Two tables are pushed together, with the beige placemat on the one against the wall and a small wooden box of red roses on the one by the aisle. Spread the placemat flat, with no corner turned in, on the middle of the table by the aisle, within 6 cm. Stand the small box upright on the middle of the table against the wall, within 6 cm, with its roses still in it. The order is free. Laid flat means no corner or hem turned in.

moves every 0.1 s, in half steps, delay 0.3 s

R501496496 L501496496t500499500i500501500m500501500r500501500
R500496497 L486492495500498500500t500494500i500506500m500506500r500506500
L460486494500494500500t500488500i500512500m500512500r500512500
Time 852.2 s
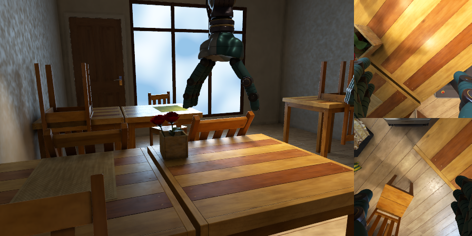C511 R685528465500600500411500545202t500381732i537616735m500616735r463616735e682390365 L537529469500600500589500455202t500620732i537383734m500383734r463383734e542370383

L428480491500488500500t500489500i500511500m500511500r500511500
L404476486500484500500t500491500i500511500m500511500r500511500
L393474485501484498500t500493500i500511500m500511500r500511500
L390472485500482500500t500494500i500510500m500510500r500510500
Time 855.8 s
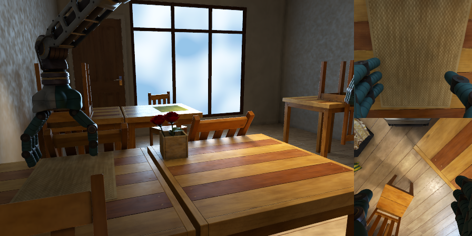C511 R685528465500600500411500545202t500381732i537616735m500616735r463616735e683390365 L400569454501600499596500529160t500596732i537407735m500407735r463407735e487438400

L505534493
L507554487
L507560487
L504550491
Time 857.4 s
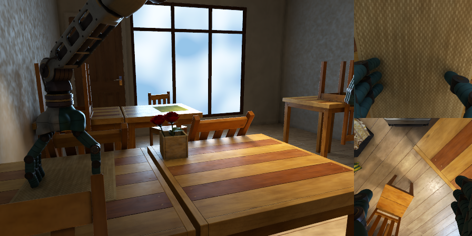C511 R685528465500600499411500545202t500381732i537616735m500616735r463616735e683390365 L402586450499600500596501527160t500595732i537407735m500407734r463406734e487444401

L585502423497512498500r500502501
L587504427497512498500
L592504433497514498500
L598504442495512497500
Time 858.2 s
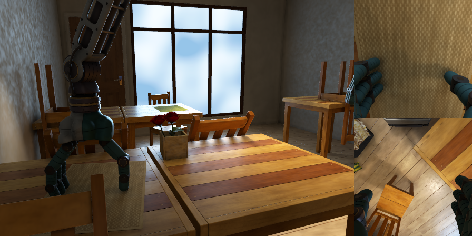C511 R685528465500600499411500545202t500381732i537616735m500616735r463616735e683391365 L435586424499600502599501510159t500595732i537407735m500407734r463406735e496411393

L613504497
L611504503
L611504506498498499500
L613504507498496499500r500503501
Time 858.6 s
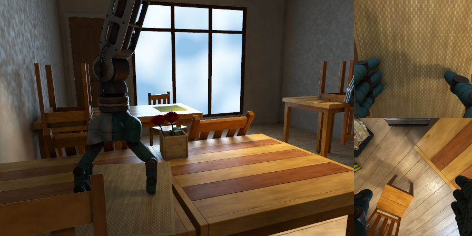C511 R685528465500600499411500545202t500381732i537616735m500616735r463616735e682391365 L457586421499600501600501506159t500595732i537407735m500407734r463407734e503402392

L615504508498494499500
L613506510498492499500
L612506511498492499500r500503501
L612504511498490499500r500504501
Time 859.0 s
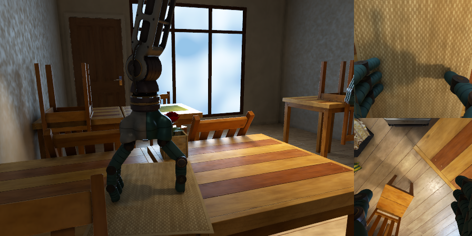C511 R685528465500600500411500545202t500381732i537616735m500616735r463616735e682391365 L479586423499600501600501508160t500595732i537407735m500407734r463406734e513396395

L613504514498490499500r500505501
L613504517498488499500
L612504519500488497500
L613506521501490498500
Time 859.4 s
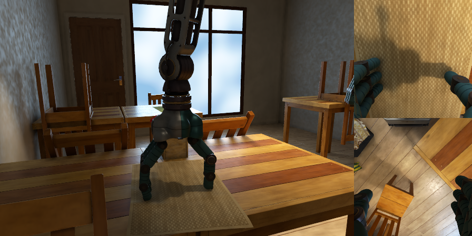C511 R685528465500600500411500545202t500381732i537616735m500616735r463616735e682390365 L501586426499600500599501515160t500595732i537407735m500407734r463406735e525393401

L613504521501492498500r500505501
L613504524501492498500
L613506524500492497500
L613504524500494497500
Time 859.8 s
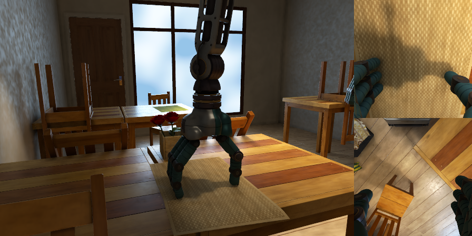C511 R685528465500600500411500545202t500381732i537616735m500616735r463616735e682390365 L523586430499600500597500523161t500595732i537407735m500406734r463405734e539391406

L612504526501496498500
L611504527501498498500m500501501
L608504531501498498500
L604504533
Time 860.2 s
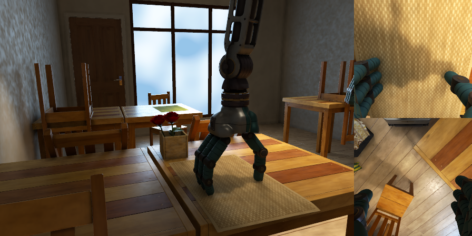C511 R685528465500600500411500545202t500381732i537616735m500616735r463616735e682390365 L544586436500600500596501529161t500595732i537407735m500407734r463406735e558391411

L598506531r500505500e576518510
L580506525m500502500e556516508
L559506517501504498500m500503500
L532506510
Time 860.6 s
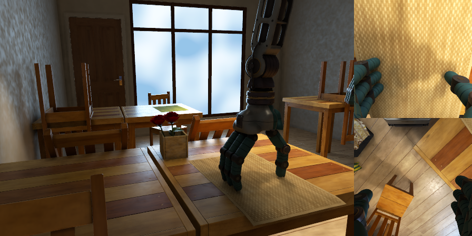C511 R685528465500600500411500545202t500381732i537616735m500616735r463616735e682390365 L565586442499600499595501531161t500595732i537407735m500406735r463407735e577392413

Lt500502501r500502501
R501498498 Lr500501501
Lm500503501
L504506498t500501500r500500501
